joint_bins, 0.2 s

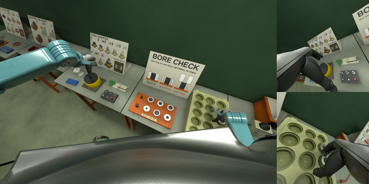R joints -25 19 28 99 1 -57 50, 232 -558 967, 0 0 -100, 46 -89 0, 56, tips 15 11 125, 21 82 126, 4 82 126. L joints 70 47 -79 107 43 -72 64, 509 206 1208, 0 0 -100, -100 0 0, 96, tips 15 12 123, 21 -106 124, 4 -106 125. Torso joints 579. Base. Camera 83 -7 1623, 53 -6 -85, -11 -99 0

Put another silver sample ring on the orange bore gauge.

138 131 139 109 127 127 135 149 128 128 128 128 128 128 128 128 128 128 128 128 128 128 128 128 255 128 128 128 128 128 128 128 128 128 128 128 128 128
